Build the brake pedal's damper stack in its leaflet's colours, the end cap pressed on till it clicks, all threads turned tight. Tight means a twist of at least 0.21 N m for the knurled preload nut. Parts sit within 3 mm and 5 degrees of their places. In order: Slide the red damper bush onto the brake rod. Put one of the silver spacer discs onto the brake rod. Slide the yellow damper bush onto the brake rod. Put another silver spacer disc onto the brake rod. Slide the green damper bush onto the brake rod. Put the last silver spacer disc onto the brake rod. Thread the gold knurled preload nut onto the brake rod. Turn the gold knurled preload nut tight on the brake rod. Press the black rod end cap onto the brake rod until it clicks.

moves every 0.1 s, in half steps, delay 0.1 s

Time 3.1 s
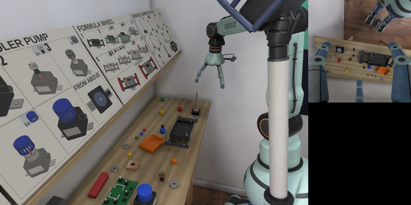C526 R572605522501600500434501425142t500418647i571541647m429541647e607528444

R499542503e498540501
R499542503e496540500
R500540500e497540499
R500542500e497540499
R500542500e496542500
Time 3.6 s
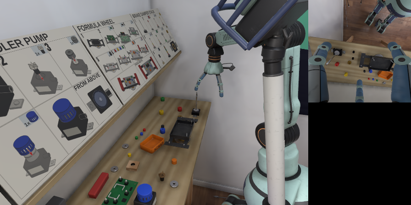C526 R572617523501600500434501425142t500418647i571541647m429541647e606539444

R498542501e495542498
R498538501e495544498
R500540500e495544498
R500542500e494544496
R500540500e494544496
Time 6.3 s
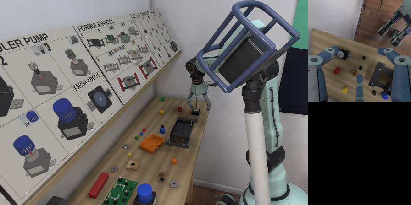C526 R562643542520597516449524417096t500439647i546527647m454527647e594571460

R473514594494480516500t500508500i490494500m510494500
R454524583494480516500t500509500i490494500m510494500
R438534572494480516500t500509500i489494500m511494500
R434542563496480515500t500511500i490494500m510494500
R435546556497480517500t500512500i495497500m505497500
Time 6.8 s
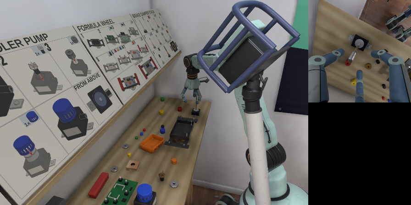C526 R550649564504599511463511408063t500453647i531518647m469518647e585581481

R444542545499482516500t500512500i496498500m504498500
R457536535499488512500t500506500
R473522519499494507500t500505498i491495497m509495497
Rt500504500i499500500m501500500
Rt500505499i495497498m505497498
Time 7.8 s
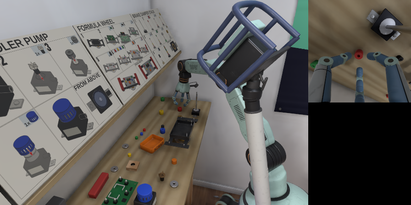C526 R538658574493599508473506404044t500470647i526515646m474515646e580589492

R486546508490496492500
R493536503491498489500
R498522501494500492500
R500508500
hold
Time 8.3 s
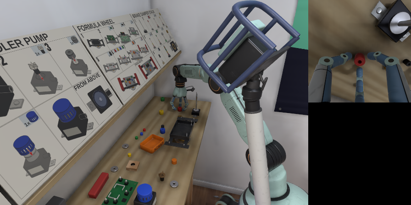C526 R536667575500600500476500403044t500470647i526515646m474515646e576595498

Rt500505500i496498500m504498500
hold
Rt500505500i496498500m504498500
Rt500505500i496498500m504498500
Rt500505500i496498500m504498500
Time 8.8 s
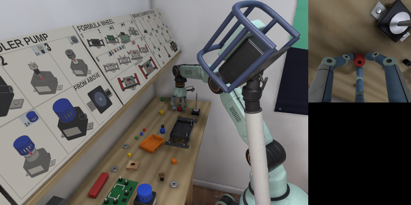C526 R536667575500600500476500403034t500476647i522513646m478513646e576595498

Rt500505500i496498500m504497500
Rt500505500i496497500m504497500
Rt500505500i496497500m504497500
Rt500500499i500499500m502499500
Rt500505497i494496497m506497497
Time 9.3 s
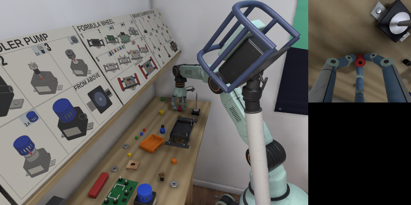C526 R536667575500600500476500403025t500481647i519511647m482510647e576595498

Rt500510495i488493493m512493493
Rt500514494i483490491m516491491
Rt500511495i486492493m513492493
Rt500509497i489494495m510494496
hold
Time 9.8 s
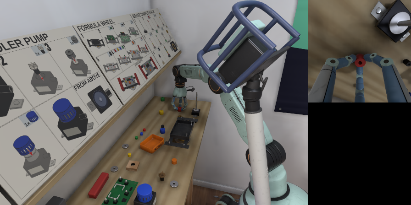C526 R536667575500600500476500403022t500482646i518510646m484510646e576595498

Rm510493495
Rt500509496
R500498500501500502500
R502476499504500509500
R505448498508500518500
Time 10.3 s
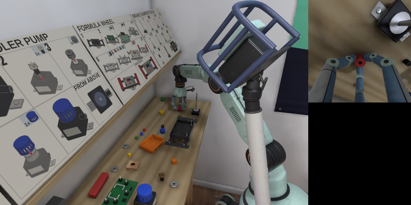C526 R536665575497600501476501403022t500482647i518510646m483510646e577594497

R515424489507498515500
R525412482502496504500
R530408480500496496500
R533410481498496492500t500510496i487493494m512492494
R541412484497494493500t500511495i485492493m513491493
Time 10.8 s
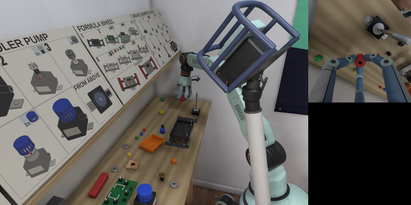C526 R542642570493600504478503402022t500482647i517510646m483510646e583586489

R549418487495494494500t500513494i484491492m515490492
R555428486495496494500
R559438484497496493500m515491491
R554456484498496495500
R544476486498496496500
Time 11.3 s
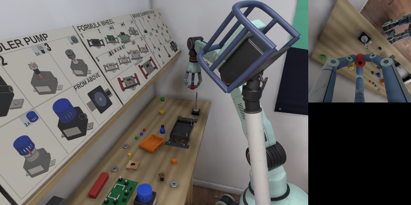C526 R557624566498600501483501402022t500482647i517510646m484509646e588582486

R525490493498498496500t500511495i487493494m512492494
Rt500509496i489494495m509494495
R501500502
hold
R500502500m510493495
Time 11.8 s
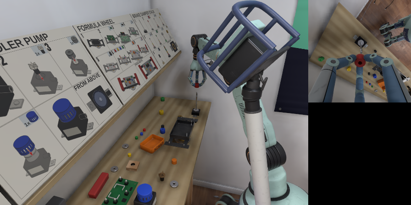C526 R560623565500600500484500401022t500482647i517510646m483510646e588582485

R501516497
R502528495
R502528495
R500524496
R499520498
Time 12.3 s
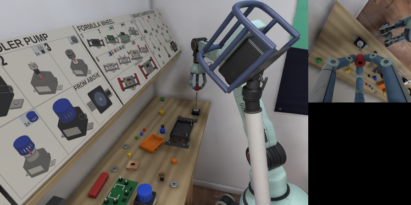C526 R561629564500600500484500401022t500482647i517510646m483510646e589580483

R500516500
R501514502
R500510500
R500506500
hold
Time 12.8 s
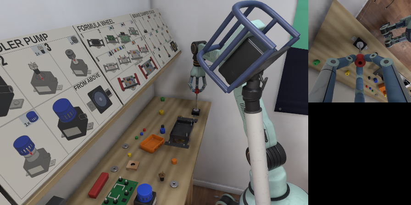C526 R561632564500600500484500401022t500482647i517510646m483510646e589580482

R500500500
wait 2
R500512500
R500524500
R500530500
R500526500
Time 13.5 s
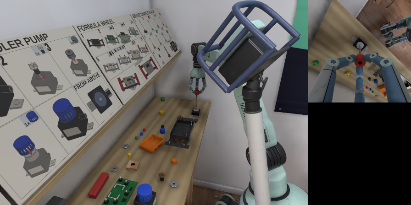C526 R561635564500600500484500401022t500482647i517510646m483509646e589580482

R502518499
R503508501
R498502501
R496502502
R497502497
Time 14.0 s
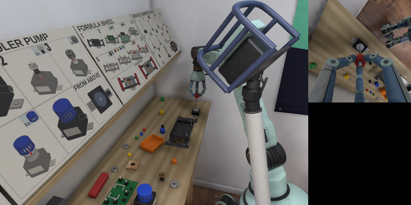C526 R561639564500600500484500401022t500482646i517511646m483510646e589580482

R499504494
R501518497
R501534502t500510495m511494494
R501552502t500511495i488493494m512494494
R500560500t500509496i490494495m510494495
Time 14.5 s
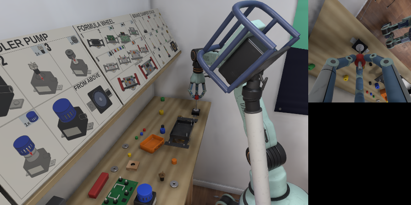C526 R561644564500600500484500401022t500482646i517510646m483510646e589580482

R500558500t500509496i488493494m511493495
R500550500t500511495i487492493m512492494
R500538500t500510496i488493494m511493495
R500524500t500509496i489494495m510494495
R500512500
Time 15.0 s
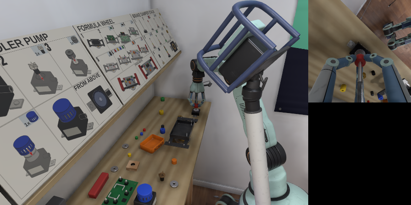C526 R561658564500600500484500401022t500482646i517510646m483510646e588580483

hold
hold
hold
Rt500500501i497498499m503498499
Rt500480506i516509506m483509506
Rt500455505i532518505m467519506
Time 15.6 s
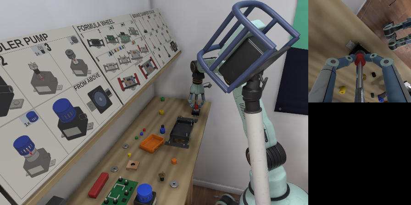C526 R561658564500600500484500401029t500478649i520512648m481511648e588580483

Rt500445499i548527500m458524502
Rt500461496i533519498m462522496
Rt500479495i525514494m474515494
Rt500490497i512507496
hold
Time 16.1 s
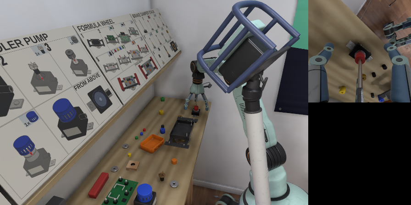C526 R561658564500600500484500401142t500421648i568539648m431540648e588580483

Rt500496499
hold
R500486500t500512500i491495500m509495500
R500458500i490494500m510494500
R500428500t500511499i491495499m509495499
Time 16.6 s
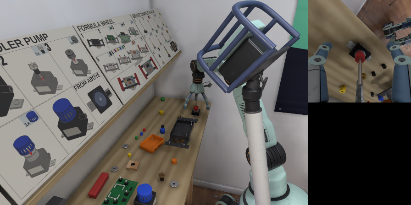C526 R560654564500600500484500401130t500427647i563536647m437536647e588580482

R500410500t500507499i491495499m509495499
R500410500t500506500i491495500m510495500
R497428497499500503500t500506500i490494500m511494500
R485448487502500508500t500506500i489494500m511494500
R467472471503500512500t500507500i490494500m510494500
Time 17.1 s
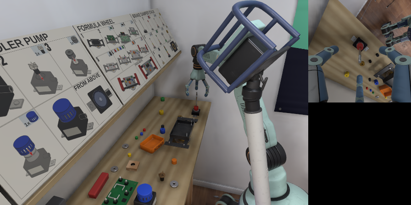C526 R559634563497600501484501401101t500438647i549528647m451528647e589579480

R446490454504498514500t500508500i490494500m510494500
R429500440504498514500t500508500i490494497m510494496
R421506433502498514500t500509500i490494493m510494492
R417508430503498516500t500509500i490494489m512493487
R417510430505500515500t500510499i491495489m507496492
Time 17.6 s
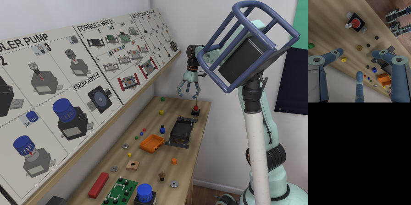C526 R540634547484599505485502401067t500451647i533519640m468518639e591574468

R415512429505500515500t500512493i496498494m504498494
R416514431504498514500t500512489i497498496m502499497
R417514430502498514500t500511489i500500499m499500500
R417514430503498516500t500507498i495497498m504498498
R417516428506498517500t500497504i499500500m501500500
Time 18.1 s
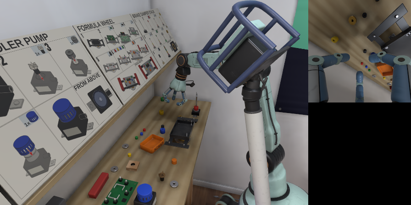C526 R517637528472596509486505401047t500468636i527515633m473516633e594571459

R417518430505498515500t500499500
R419520429505498515500t500502496i499500500m501499500
R419522429505498515500t500505496i495497498m505497498
R418524427507500516500t500502496i501500500m499500500
R419526429507500516500t500500498
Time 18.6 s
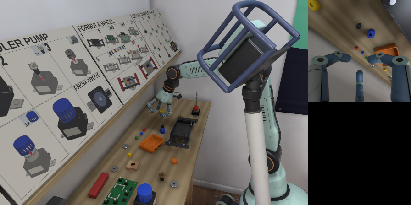C526 R494643509459590515486509401041t500470634i524514632m477514632e595571458

R418526432507498516500
R417528434507498516500
R416530437509500516500
R419532443512500512500
R424532449514502507500
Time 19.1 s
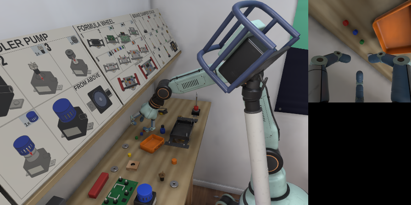C526 R471650491448582522485516403046t500469633i527515632m473515633e586573460

R432534456517504499500
R444536464521506488500
R456536472521508479500
R470532483520508471500
R481530491516508468500
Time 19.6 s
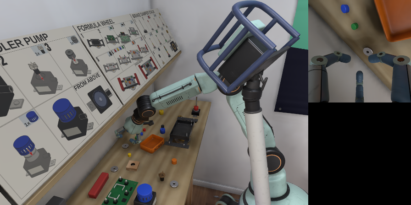C526 R458659483461583540483536408046t500469633i527515632m473515633e565582457

R487530495513508466500
R492524497506508471500
R496512500502504486500
hold
R503500501
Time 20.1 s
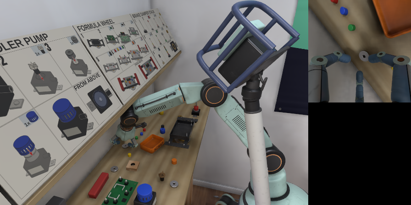C526 R456664483480586546486544411046t500469633i527515632m473515633e554590455

hold
R498506501499502494500
R497514503494504483500
R495522504487504477500
R495524504481502478500
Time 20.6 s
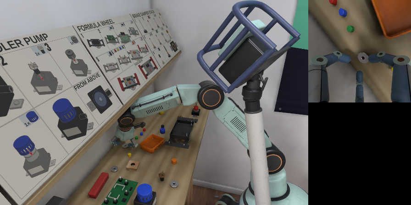C526 R456667483490590542489541410046t500469633i527515632m473515633e548595455

R497520503475502483500
R500518504473502488500
R500516504470500492500
R500514504469500494500
R499512503469500499500
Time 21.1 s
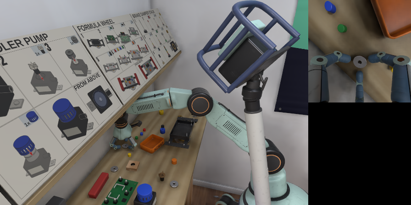C526 R457672483501598518491518402046t500469633i527515632m473515633e542603461

R499514503468500502500
R500510504475500503500
R499506503487500501500
hold
hold
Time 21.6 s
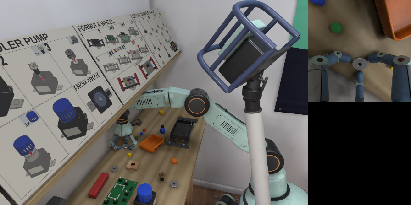C526 R456673483500600500492500400046t500469632i527515632m474515632e541605465

Rt500504500i496498500m504498500
hold
Rm504498500
Rt500505500i496498500m504498500
Ri496498501m504498501
Rm504498501
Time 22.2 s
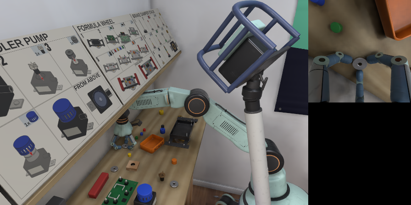C526 R456673483500600500492500400035t500475632i522512632m478513632e541605465

Rt500503500i496498500m504498500
Rt500499499i499500499m501499499
Rt500501499i496498498m503498498
Rt500503498i494497496m506496496
Rt500504498i493496496
Ri494497497m506497497
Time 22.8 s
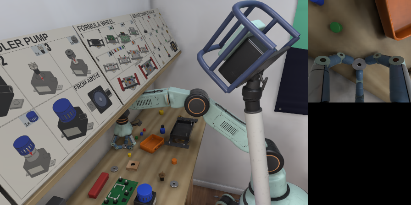C526 R456674483500600500492500400029t500476631i519511631m481510632e541605465

hold
hold
R501494497514500498500
R501488497531500497500
R500482496537500499500
R500480496538500500500
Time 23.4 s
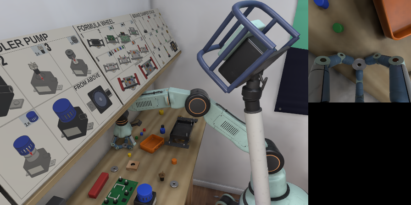C526 R456672483501599515492515401029t500476631i519511631m481510631e542603460

R503478497538500502500
R507478497537500505500
R513472500535500510500
R520468504532500516500
R528466509521500526500
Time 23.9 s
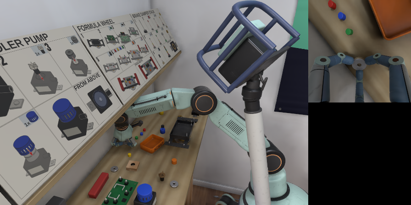C526 R458665484496588547489547412029t500476631i519511631m481510631e548594454

R540466515510498533500i495496498
R555466523500496533500
R565472532494498529500
R571480540490500522500
R574486546486502513500
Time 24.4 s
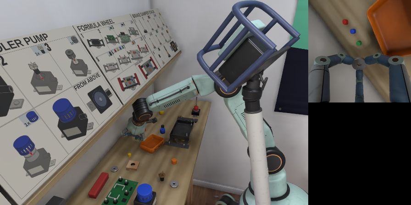C526 R471656490471581551477546414029t500476631i520510632m481510631e575577458

R579488552485504505500
R584488558485504500500
R585482565483506497500
R581476566481506493500
R578472570481506493500
